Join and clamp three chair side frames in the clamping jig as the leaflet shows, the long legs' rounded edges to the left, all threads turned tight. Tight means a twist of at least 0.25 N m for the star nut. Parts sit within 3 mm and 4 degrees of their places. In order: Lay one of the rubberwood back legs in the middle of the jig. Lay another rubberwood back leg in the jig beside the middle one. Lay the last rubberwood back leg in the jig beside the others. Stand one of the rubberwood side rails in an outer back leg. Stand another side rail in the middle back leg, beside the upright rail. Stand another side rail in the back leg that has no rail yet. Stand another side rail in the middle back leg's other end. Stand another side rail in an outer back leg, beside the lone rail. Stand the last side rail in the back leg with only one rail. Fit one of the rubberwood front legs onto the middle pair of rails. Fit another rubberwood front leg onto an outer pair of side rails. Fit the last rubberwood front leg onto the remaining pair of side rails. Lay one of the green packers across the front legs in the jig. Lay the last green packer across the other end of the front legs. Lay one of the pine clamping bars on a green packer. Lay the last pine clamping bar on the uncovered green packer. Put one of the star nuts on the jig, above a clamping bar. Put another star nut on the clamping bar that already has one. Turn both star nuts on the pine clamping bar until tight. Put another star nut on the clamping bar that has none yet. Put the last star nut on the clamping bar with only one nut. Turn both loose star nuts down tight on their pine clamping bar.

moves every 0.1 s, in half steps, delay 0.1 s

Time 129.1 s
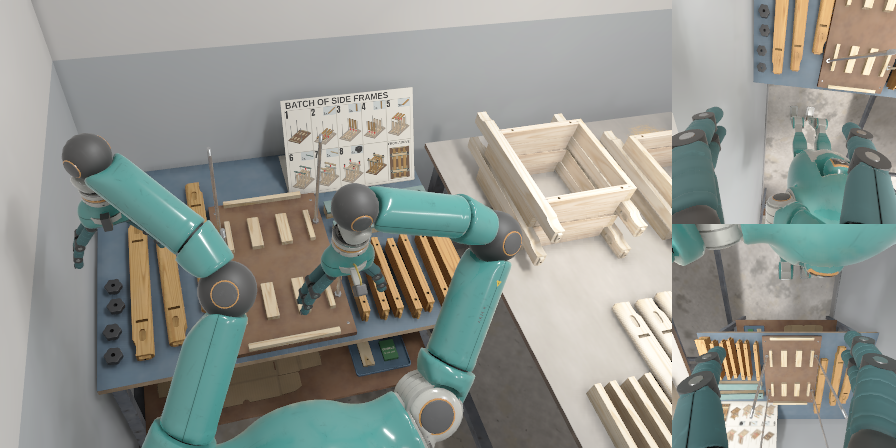C550 R518721396499600499405499470126t500425646i512574647m488574647e584695411 L416721415501600500595500530126t500575645i512426647m488426647e471698380

hold
R500494498e495502507 L500494498
R500482498502500500500e485502520 L500480498e501478492
R501466496e480492525 L501462496502500500500e500462488
R501454496502500500500e484474514 L501450496e500454488
R503444496e492458497 L503442496502500500500e496450489
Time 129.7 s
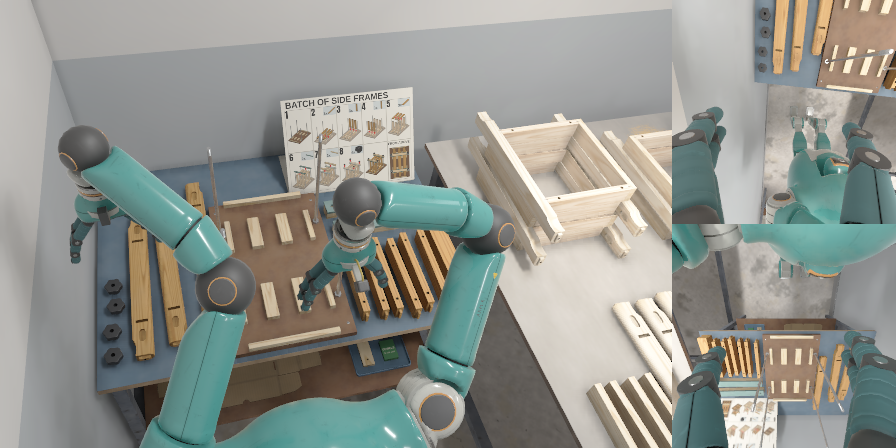C550 R518714395499600501405499470126t500425646i512574647m488574647e580693415 L416713414500600501595500530126t500575645i512426647m488426647e470691378

R501444496502500500500e500450486 L503442496e496448487
R501450496e505450483 L501448496502500500500e496452487
R501456496e506454485 L500454498e496456487
R500456498e507456483 L500456498e496456487
R500458498e507456481 L500458498e494456485
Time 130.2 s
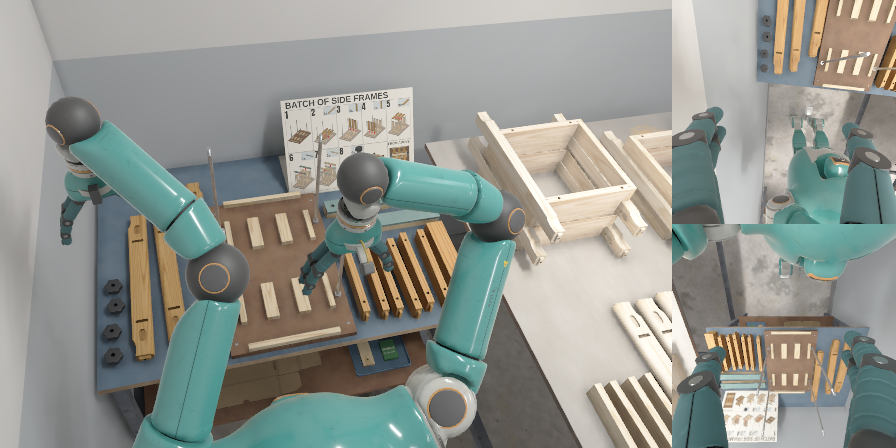C550 R518700394499600501405499470126t500425646i512574647m488574647e581680410 L416698413500600502595499530126t500575645i512426647m488426647e469677374

R500460500e507458479 L500460500e491456482
R500462502e508462477 L500464502e485458479
R497470506498500500500e508468477 L497476508e481466481
R496488512496500499500e504482486 L496496512496500499500e479482493
R496500514496500499500e503494492 L496508514e482496497
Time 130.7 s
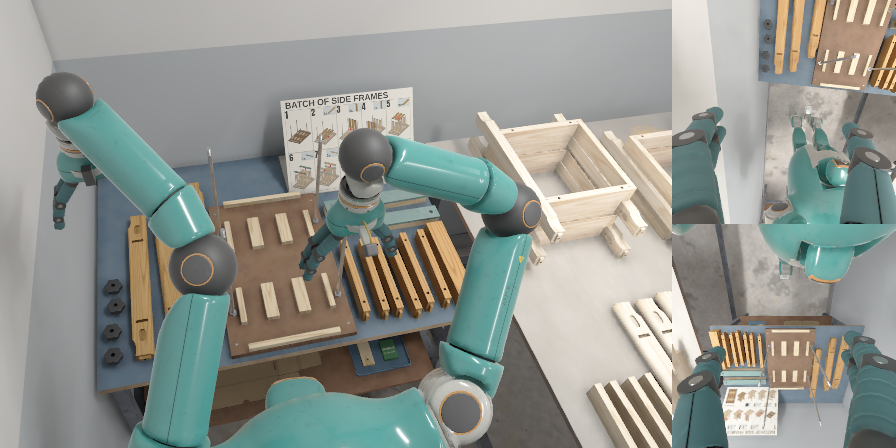C550 R518692395499600500405499470126t500425646i512574647m488574647e583671405 L416691414500600501595500530126t500575645i512426647m488426647e464668370

R497502508e503496494 Le492498499
R500500500 L500498500
L500512500498500498500
hold
B501499500
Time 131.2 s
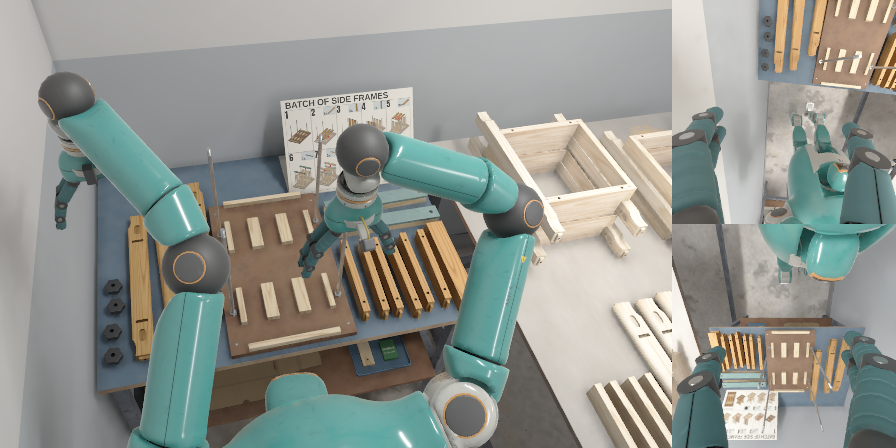C550 R518693396499600499405499470126t500425646i512574647m488574647e583671405 L416693416501600500595499530126t500575645i512426647m488426647e463669370

B507497499
B517493498
B528487497
B537482496
B545479496
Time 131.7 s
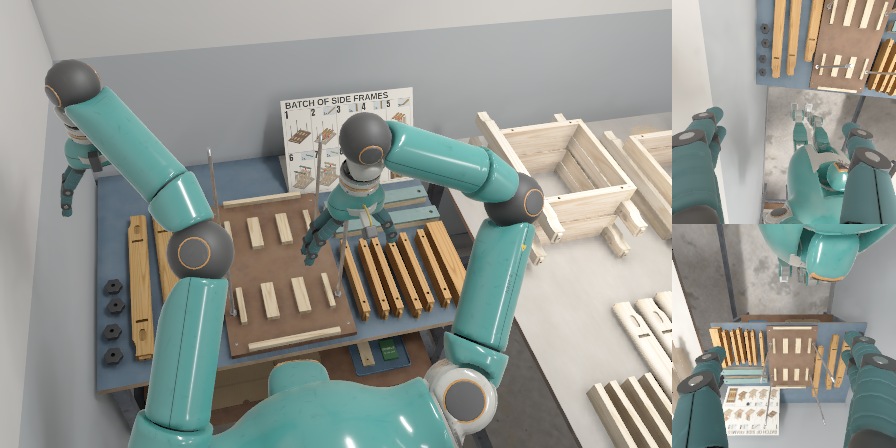C550 R519692404499600500404499471126t500425646i512574647m488574647e584671411 L417692424501600500596499530126t500575645i512426647m488426647e464668377

B552476495
B557474494
B559473494
B560473494
B558473494
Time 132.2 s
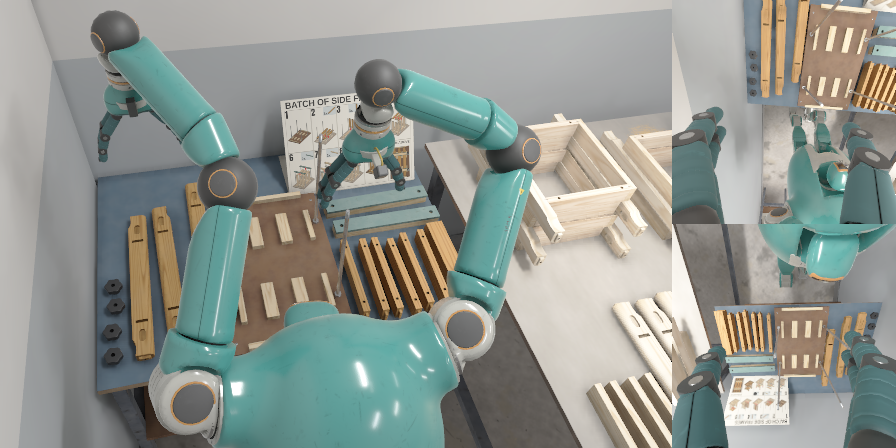C550 R526693441499600499404499473126t500425646i512574647m488574647e592671447 L425692463501600500596499527126t500575645i512426647m488426647e471668416

B555474494
B550477495
B543480496
B535484496
B525488497
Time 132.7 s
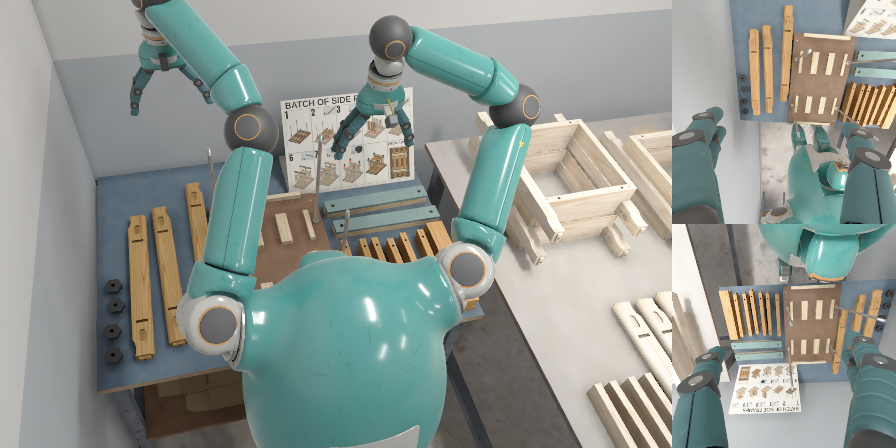C550 R532693467499600499403499475126t500425646i512574647m488574647e597671470 L431692491501600500597499526126t500575645i512426647m488426647e475668440

B515493498
hold
hold
hold
L500500500
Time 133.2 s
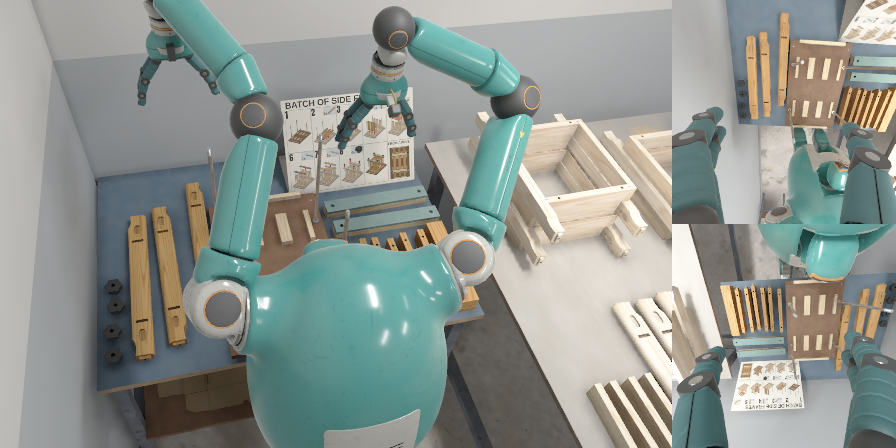C550 R533692472499600499403499475126t500425646i512574647m488574647e599671477 L432692496501600500597499525126t500575645i512426647m488426647e477668449

hold
hold
hold
hold
hold
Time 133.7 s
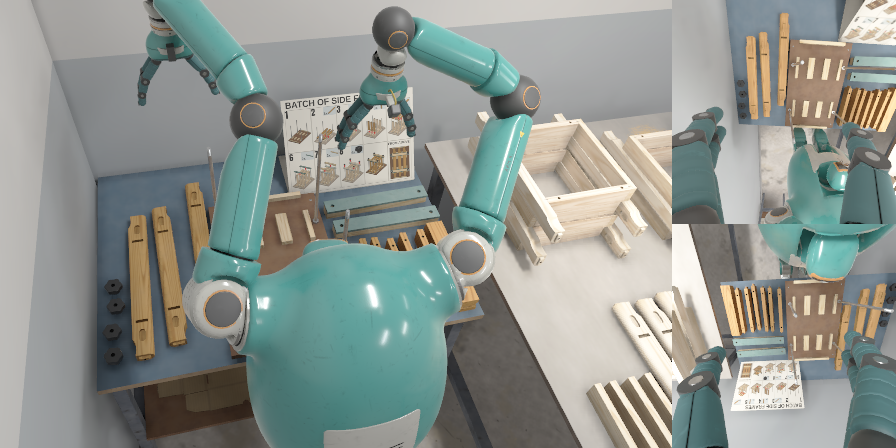C550 R533693472499600499403499475126t500425646i512574647m488574647e599671477 L432692497501600500597499525126t500575645i512426647m488426647e477668449

hold
hold
L498500500500498500500
L492498499502494502500
L486498501504490502500
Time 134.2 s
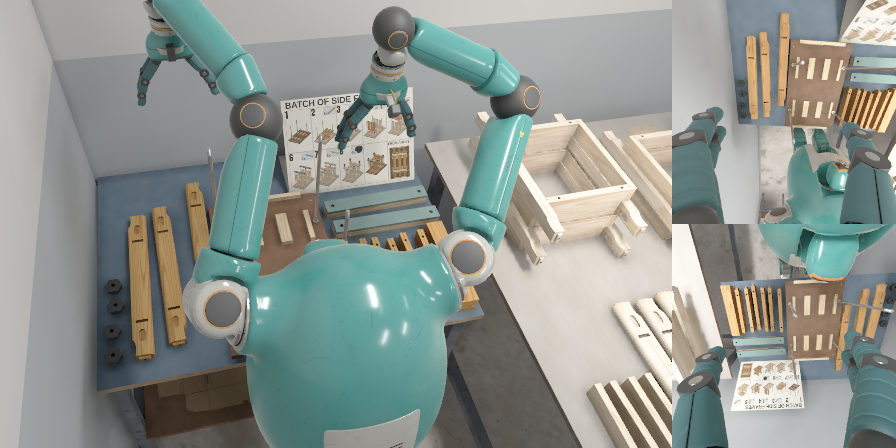C550 R533693472499600499403499475126t500425646i512574647m488574647e599671477 L432692497501600500596499526126t500575645i512426647m488426647e477668449

L478498504504486502500e489508507
L471498505504480504500e485512513
L465496505505476507500e485512513
L459494504507472507500e481512512
L454492501509466509500e479512514
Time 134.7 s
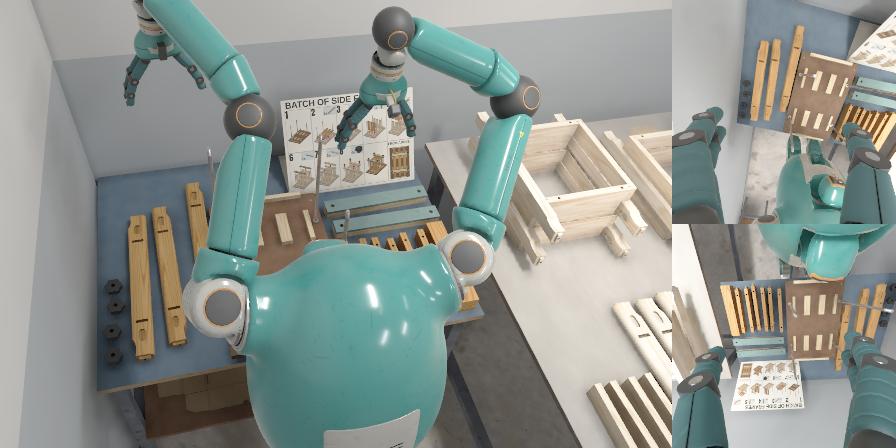C550 R533693472499600499403499475126t500425646i512574647m488574647e599671477 L424691498496600504590502543126t500575645i512426647m488426647e474670451

L447494503509462511500e479518514
L445494503511460511500e476520516
L443492502511458513500e474522518
L440490502513456515500e470522519
L437490504512454517500e468528519
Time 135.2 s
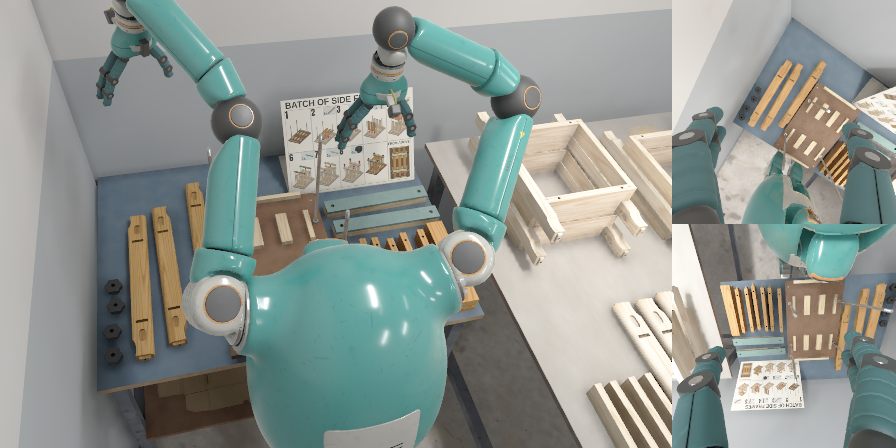C550 R533693472499600499403499475126t500425646i512574647m488574647e599670477 L410689499483598509568505573126t500575645i512426647m488426647e468675455

L438484502514452520500e468528517
L438488502514452521500e468534517
L441488502516452524500e468538519
L445488505518452524500e468538517
L447490507518454526500e466542517
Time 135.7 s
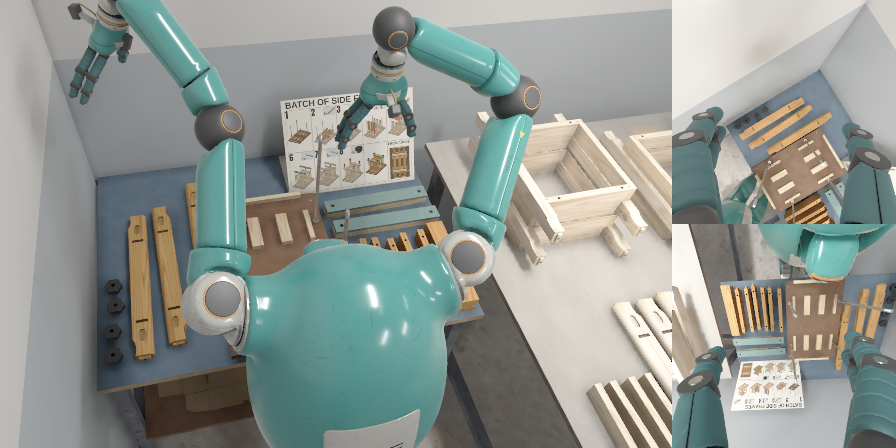C550 R533692472499600499403499475126t500425646i512574647m488574647e599670477 L391685500458590509524502597126t500575645i512426647m488426647e457685460

L451492511515456528500e464544515
L456494514515460530500e467546513
L462500518517462530500e469550513
L468504521517464532500e469550511
L471512525515468532500e469554509
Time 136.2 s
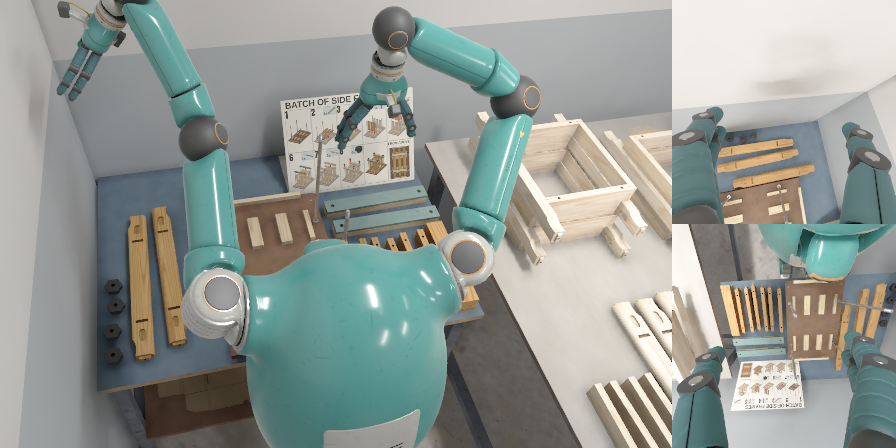C550 R533692472499600499403499475126t500425646i512574647m488574647e599670477 L380684503435576501491490599126t500575645i512426647m488426647e449694463

L475518528515472532500e469552507
L479528532513474531500e469554505
L480534534511478531500e470554503
L482544536511482529500e470556501
L484554535511486527500e472556497
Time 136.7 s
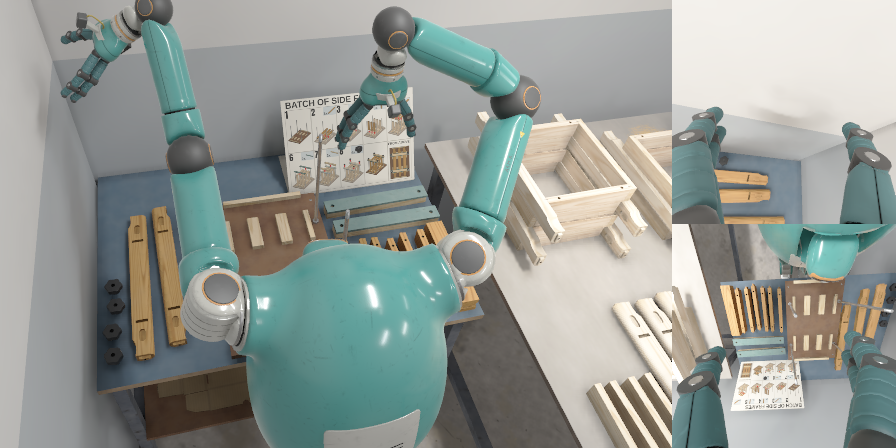C550 R533693472499600499403499475126t500425646i512574647m488574647e599671477 L374691511417555491472474592126t500575645i512426647m488426647e441708465

L485560533510488525500e472554495
L485566531508490525500e475552493
L485576527506492523500e475554493
L486572523506494521500e477548490
L484576519504494519500e479546490
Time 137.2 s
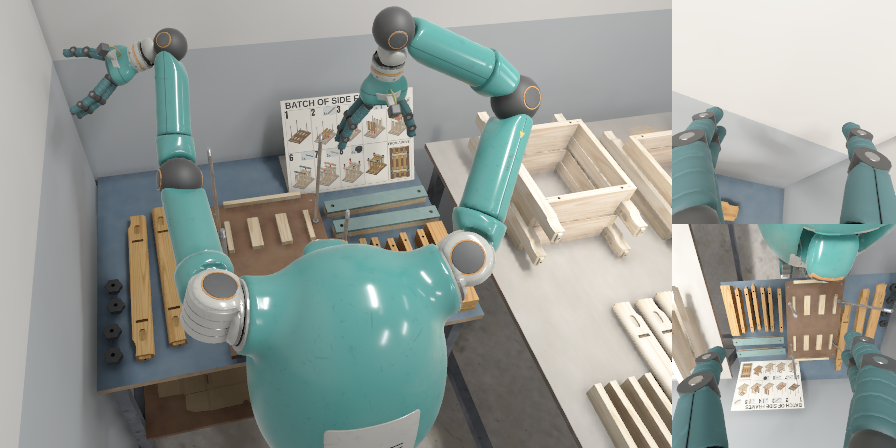C550 R533692472499600499403499475126t500425646i512574647m488574647e599670477 L369708519408535485471460587126t500575645i512426647m488426647e434723463

L484580515502496516500e479544490
L485578511503498514500e479542488
L485570505503498512500e483536486
L486568501501498510500e485534488
L486562499501498510500e487530489
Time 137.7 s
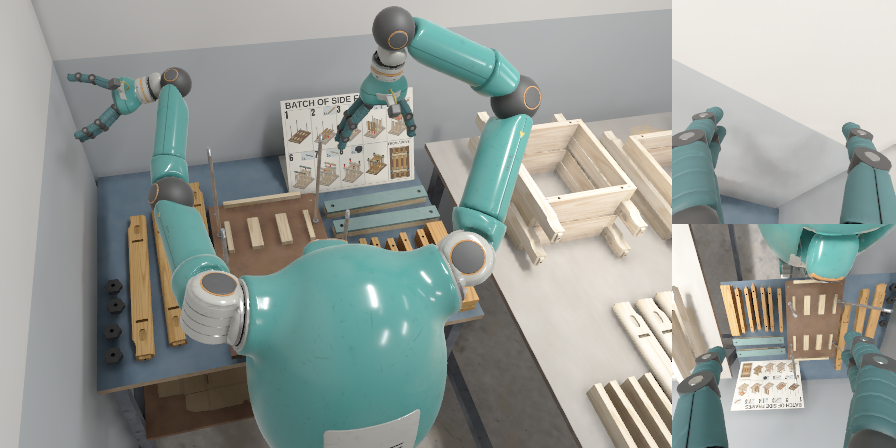C550 R533692472499600499403499475126t500425646i512574647m488574647e599670477 L365728521404522482474454585126t500575645i512426647m488426647e429734460

L488556499501498508500e487526489
L490548497499500506500e491522491
L490540495500500504500e493520491
L492528495500500504500e493512493
L496522498500500502500
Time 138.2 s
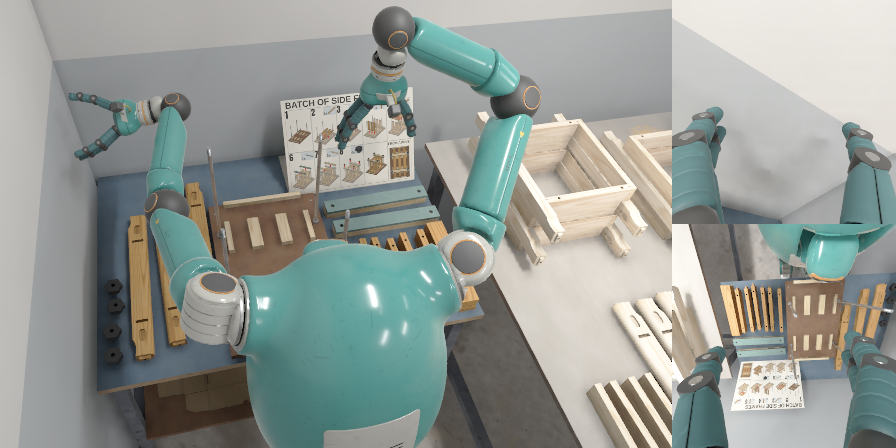C550 R533692472499600499403499475126t500425646i512574647m488574647e599670477 L362741520403515481476452584126t500575645i512426647m488426647e426741458

L498512498
hold
hold
hold
L500498502500500502500
L501492510500504504500
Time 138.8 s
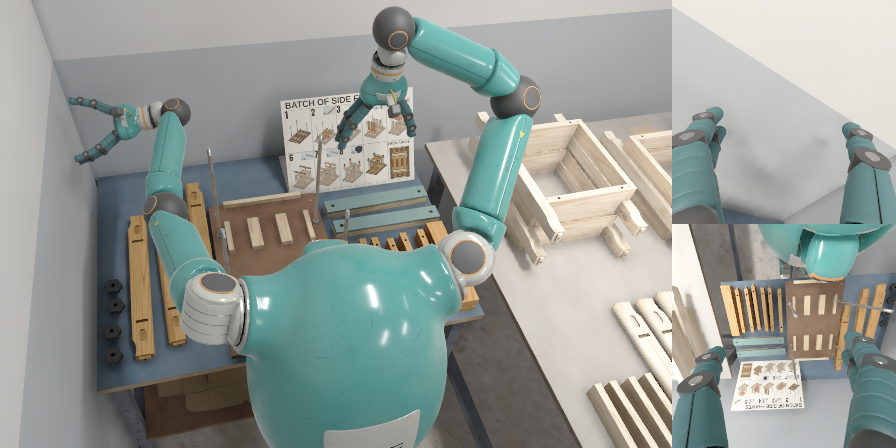C550 R533692472499600499403499475126t500425646i512574647m488574647e599671477 L362743520403514481476452584126t500575645i512426647m488426647e425742457

L502480522501510506500
L505464535503516510500
L509450549503524514500
L518438564500532520500e498480504
L524424577500536524500e496474504
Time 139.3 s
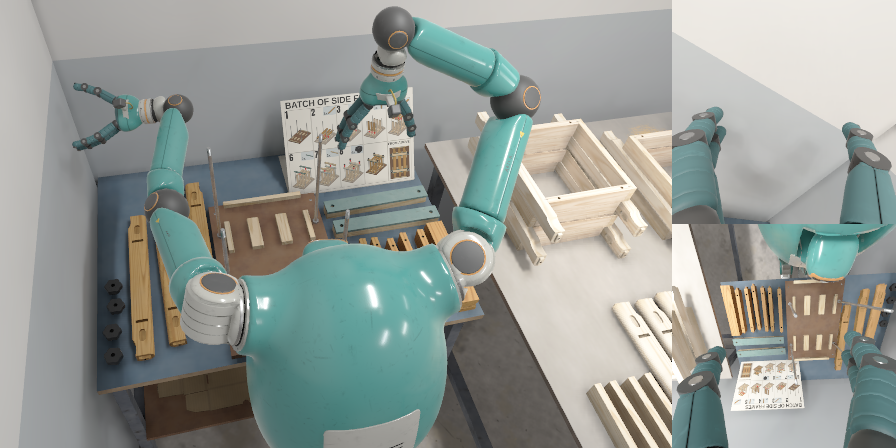C550 R533692472499600499403499475126t500425646i512574647m488574647e599670477 L363734529400505495493449586126t500575645i512426647m488426647e426739458

L538412586501542528500e498472504
L553408594499548532500e498476504
L569394597496552536500e496468502
L585394599492554541500e496466502
L601394597489556547500e494462501
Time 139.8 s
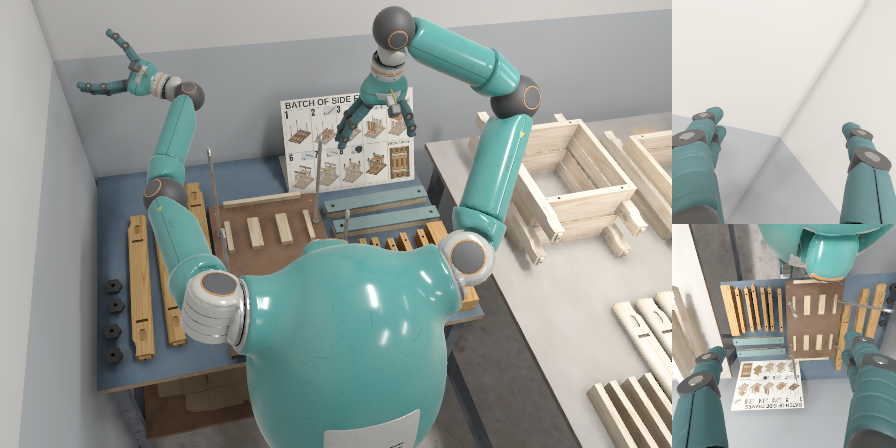C550 R533692472499600499403499475126t500425646i512574647m488574647e599670477 L374711552407480532537454581126t500575645i512426647m488426647e426732459

L613398592485556551500e490458499
L619408580480554554500e486452495
L622424568476552558500e483450492
L617442556472550560500e481444488
L610472545466546561500e481444486
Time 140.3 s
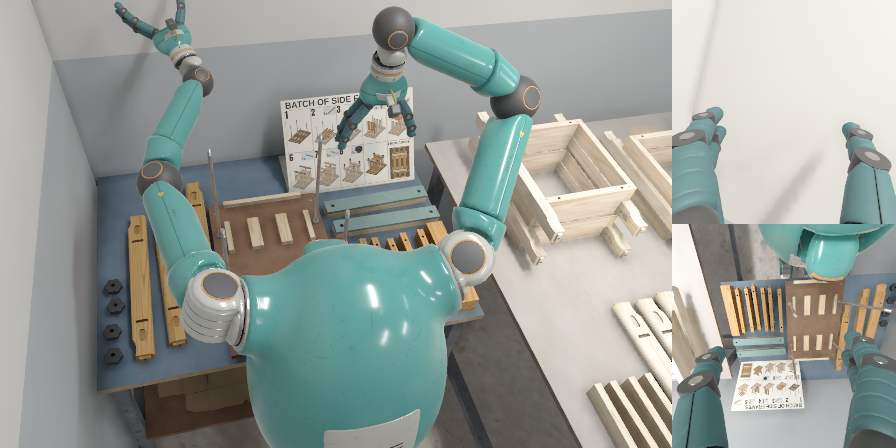C550 R533692472499600499403499475126t500425646i512574647m488574647e599671477 L405685576451454574584495553126t500575645i512426647m488426647e424720459

L599496534462540560500e481444484
L582520524460536558500e482446482
L561542514456532556500e482448480
L538558502452526554500
L515564487453520550500
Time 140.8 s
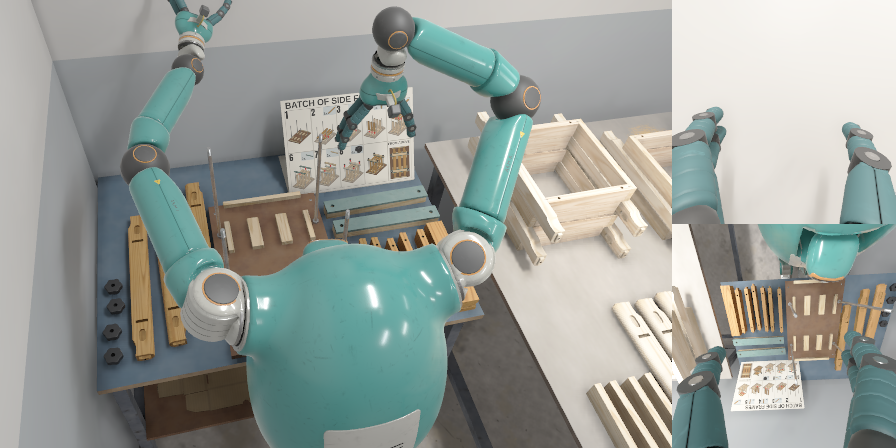C550 R533693472499600499403499475126t500425646i512574647m488574647e599671477 L431686586503473596583554512126t500575645i512426647m488426647e420706455

L498572480453516544500
L481572472454512540500
L467570467454508536500
L460564460457504530500
L456558457461502524500
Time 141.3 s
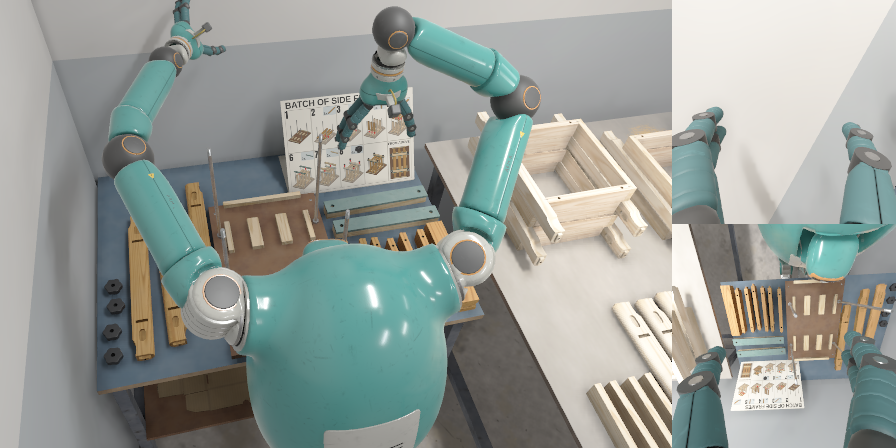C550 R533692472499600499403499475126t500425646i512574647m488574647e599671477 L428707579518524595553579470126t500575645i512426647m488426647e415693448

L454548457468500521500e492474483
L460540462472500517500e497476486
L467530469477500514500e499482490
L474522475481500510500e501488494
L483516484487500507500
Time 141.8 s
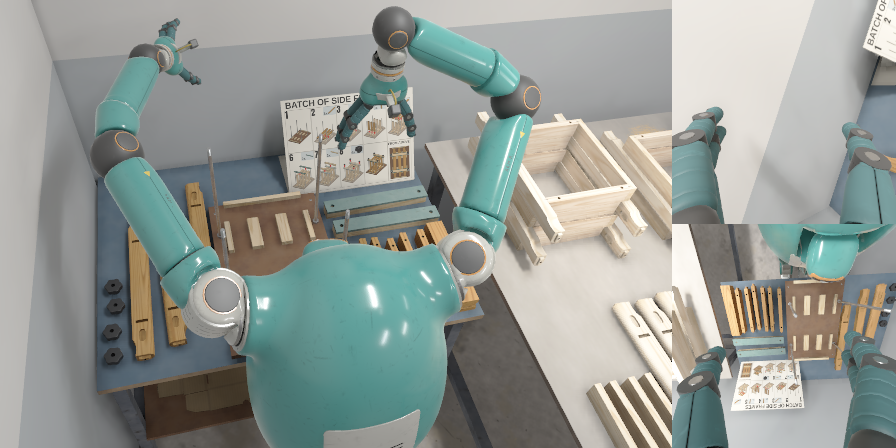C550 R533692472499600499403499475126t500425646i512574647m488574647e599670477 L418718569513549586540577450126t500575645i512426647m488426647e414689444

L491504491
hold
hold
hold
R501530508t500508500i500492500m500492500e515502495 L498524480495504506500t500492500i500508500m500508500
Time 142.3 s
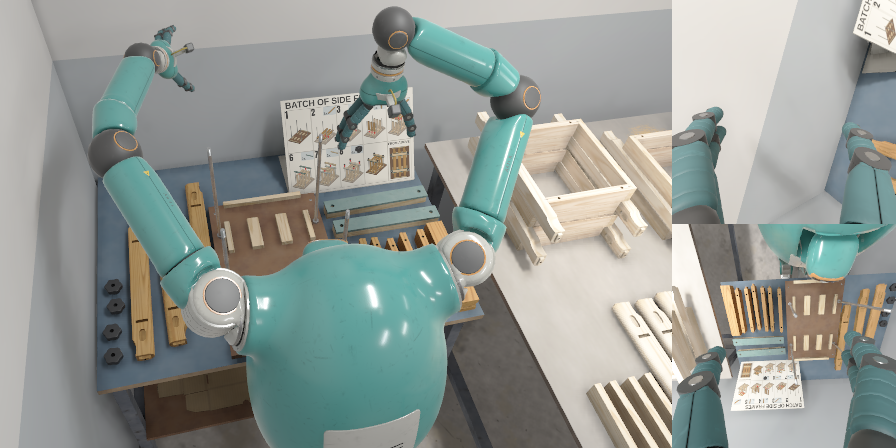C550 R533692472499600499403499475126t500425646i512574647m488574647e599671477 L416720567512554583538575446126t500575645i512426647m488426647e414688443

R500560518498500500500t500512500i500488500m500488500e526514501 L496550459491508513500t500488500i500512500m500512500
R502584524496500500500t500511500i500489500m500489500e525530513 L494568443488514519500t500489500i500511500m500511500
R501596528494502497500t500509499i500490499m500490499e520542522 L494578435486518521500t500491499i500511499m500511499
R501600532494502497500t500507500i500489500m500489500e518544522 L491582431486520521500t500493500i500511500m500511500
R499600532t500506500i500489500m500489500 L491580431486522521500t500494500i500511500m500511500
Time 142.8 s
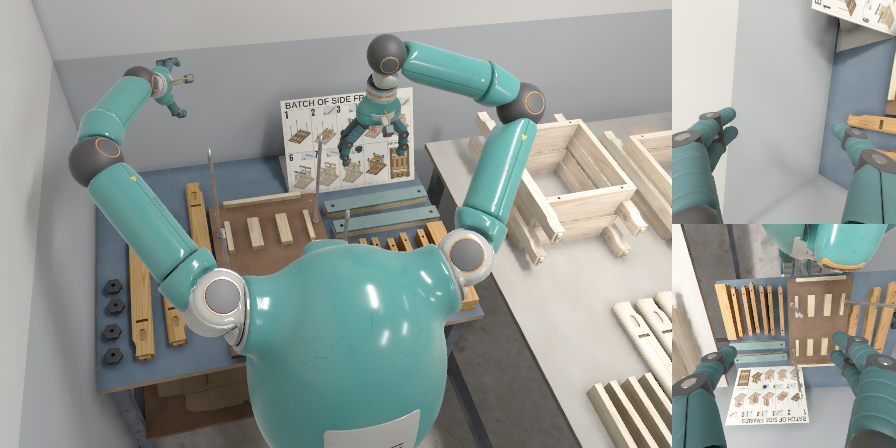C550 R533715479501600496403500476099t500440646i512557647m488557647e604678480 L414738552512564576518574435099t500560646i512443647m488443647e406686434

R499600530496502500500t500506500i500488500m500488500 L491586429484524520500t500494500i500512500m500512500
R499600530494502499500t500507500i500489500m500489500 L491582431484528520500t500493500i500512500m500512500
R499600530494502499500t500507500i500489500m500489500 L491582431484532522500t500493500i500512500m500512500
R499602528496502500500t500508500i500488500m500488500e504544519 L491582431481536526500t500492500i500505500m500505500e478518480
R497600528496502500500t500508500i500488500m500488500e502542516 L491582431481540528500t500491500i500505500m500505500e483516484
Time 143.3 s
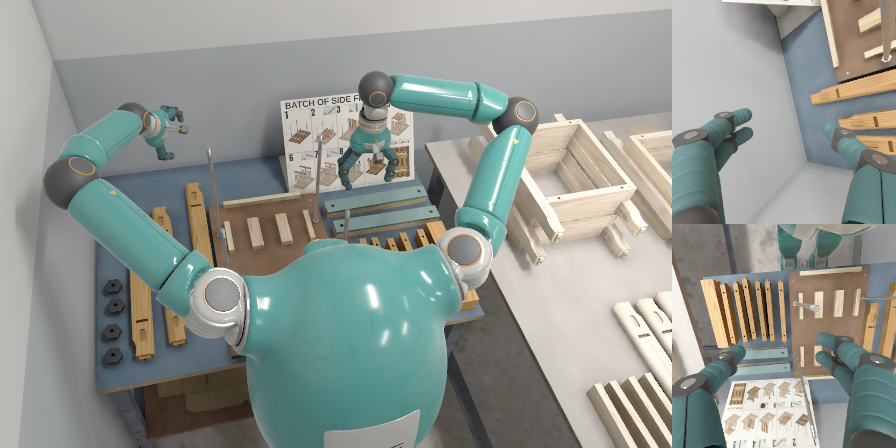C550 R533740486502600491403500477076t500449646i512542647m488542647e606690486 L412759534515576563488565425075t500551646i512459647m488459647e399690427

R497600526496502500500t500509500i500488500m500488500e498550520 L493580431479544528500t500491500i500504500m500504500e485518488
R500602524496502500500t500509500i500488500m500488500e498560520 L493580431477546530500t500491500
R502606522496502500500t500509500i500488500m500488500 L495584431473546529500t500497499i500506499m500506499
R504602519494500499500t500512500i500494500m500494500 L495580433473546529500t500498500i500501500m500501500
R509604511492500497500t500512500i500495500m500495500 L495584433473546527500t500496500i500503500m500503500
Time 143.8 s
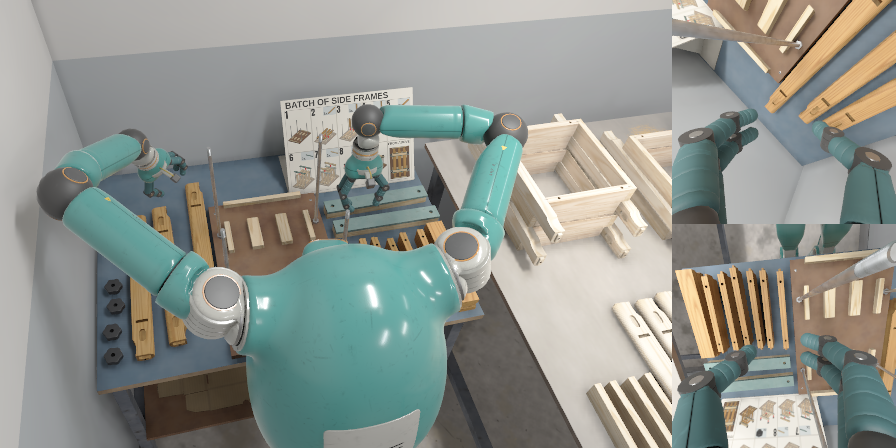C550 R533767492503599487402500479046t500462646i512525647m488525647e606704491 L410781515514591539442540429059t500540645i512464646m488464646e395695425

R510604503490500497500t500512500 L494586435474544523500t500498500i500498500m500498500
R508604497488498499500t500503499i500496499m500496499 L494586435474542521500e508520523
R505604486488498499500t500508497i500492497m500492497 L494588437476540518500i500498500m500498500e509522527
R502600480488498497500t500503499i500499499m500499499 L496586441476538516500e502536520
R497596472486498497500t500508498i500497499m500497499 L494586443477534514500e498548518
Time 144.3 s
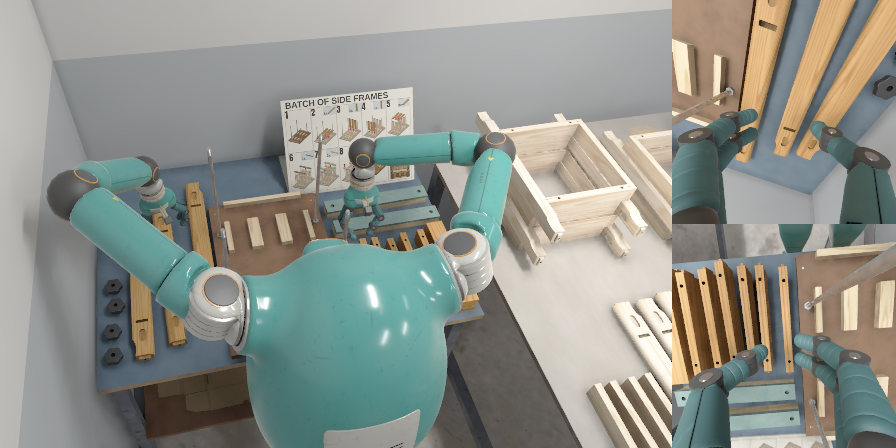C550 R536799490506597475403500477024t500476644i512517645m488517645e604723494 L409807495504599510411508456058t500538645i512463646m488463646e396703431

R493586471488498499500t500511498i500495499m500495499 L493576453481530510500
R494572479t500500501i500504501m500504501 L497564470487520507500
R497556490498500500500 L500554484494510503500
R500530498i500506502m500506502 L501530494
hold
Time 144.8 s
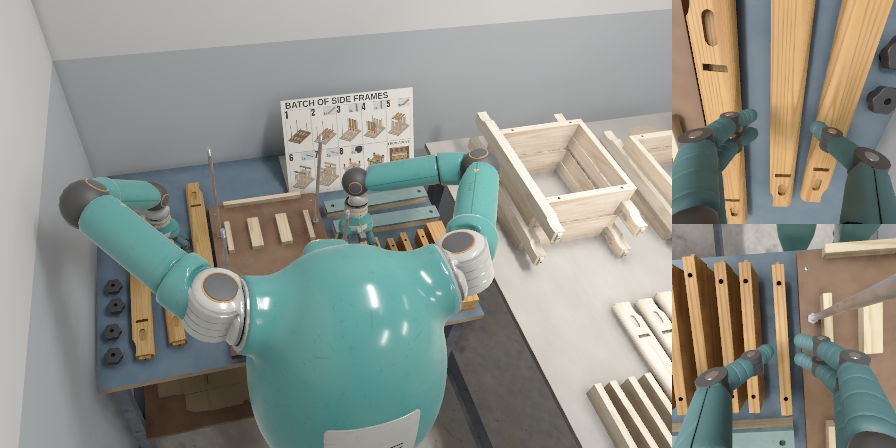C550 R535815485508595470403500476024t500479645i512520646m488520646e601734494 L408823487499600500404499470058t500538645i512463646m488463646e397712434

L500500500
hold
L500504500
L496520500
L492538499500500498500
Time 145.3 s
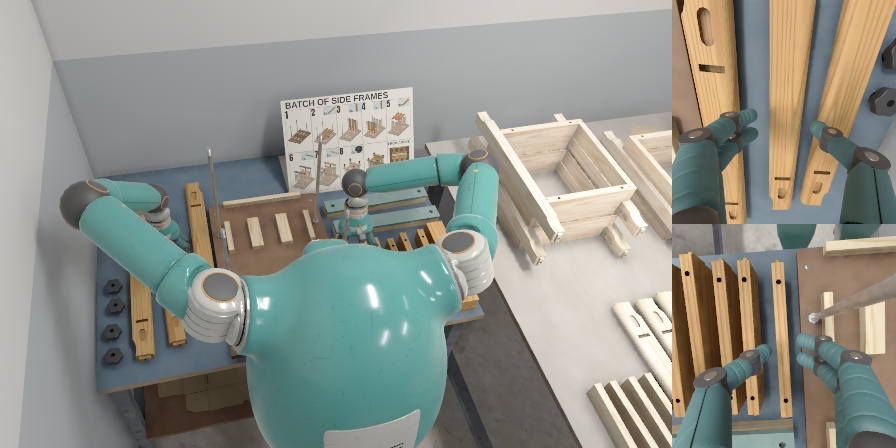C550 R535816485507595470403500476027t500478645i512522647m488522647e600734494 L408824487499600500405499470058t500538645i512463646m488463646e397713434

L494546497
L498544500
L500540502e509524515
L502536500t500496500i500504500m500504500e511522515
L500524500t500495500i500505500m500505500
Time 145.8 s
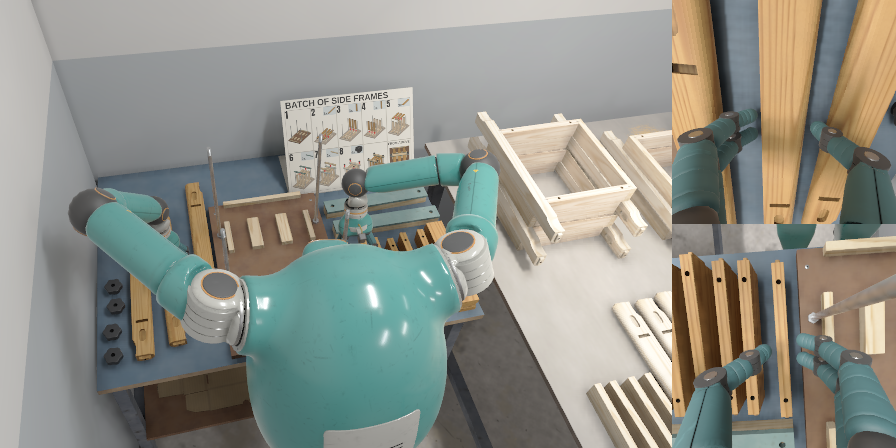C550 R535816485507595470403500476027t500478645i512522647m488522647e601734494 L407835487500600500405500470058t500538645i512463646m488463646e398721437

Lt500495500i500505500m500505500
L500504498t500495500i500505500m500505500
L500502500t500495500i500505500m500505500
Lt500501500i500505500m500505500
Lt500495499i500503499m500503499
Lt500486497i500510498m500510498
Lt500476493i500516496m500516496
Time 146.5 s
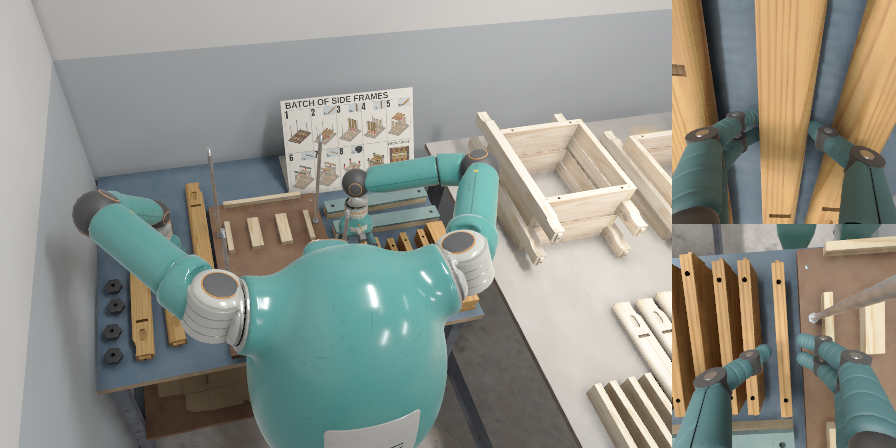C550 R535816485507595470403500476027t500478645i512522647m488522647e601734494 L407838487500600500405500470044t500531645i512470646m488470646e399723438

Lt500475492i500518495m500518495
Lt500475492i500519495m500519495
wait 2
L500480500
L500458500
L500434502
L502420500
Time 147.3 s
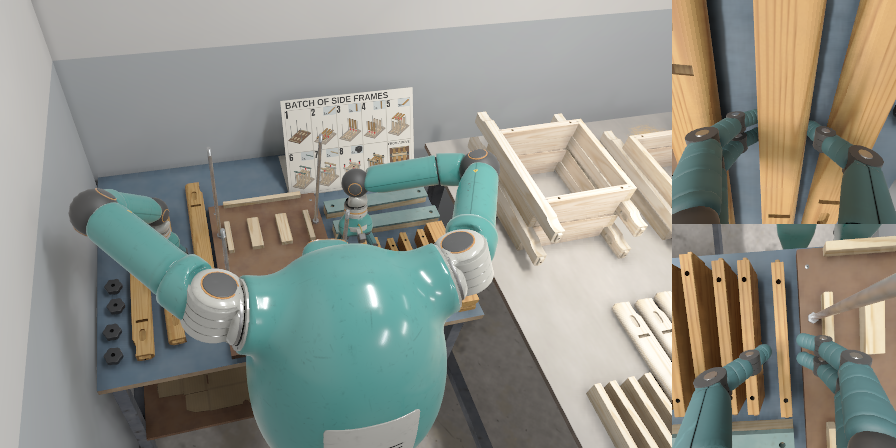C550 R535816485507595470403500476027t500478645i512522647m488522647e601734494 L407834487500600500405500470044t500531645i512470646m488470646e398720437

L506404501e492436477
L510398501e494434475
L516394502e495438471
L520394500e497442472
L524390500e501444472
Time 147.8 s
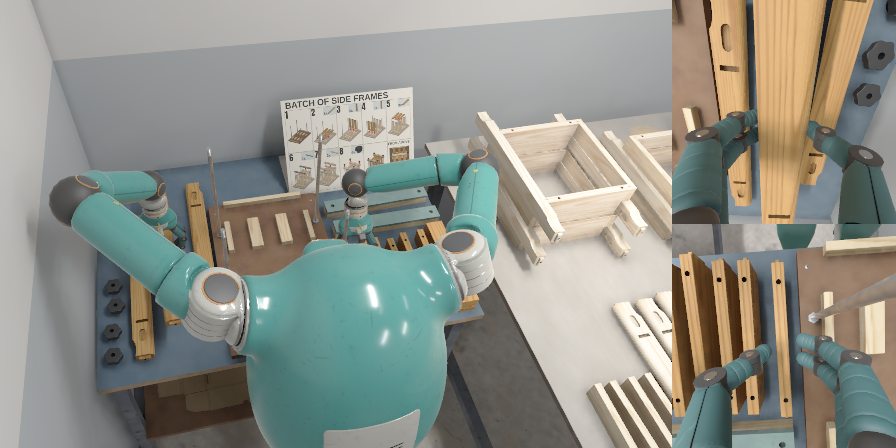C550 R535816485507595470403500476027t500478645i512522647m488522647e601734494 L409809487500600500405500470044t500531645i512470646m488470646e395704430

L526392501e503450474
L528392503e506452477
L530396503500502500500e508456481
L532394503e510458481
L534398501e511464487
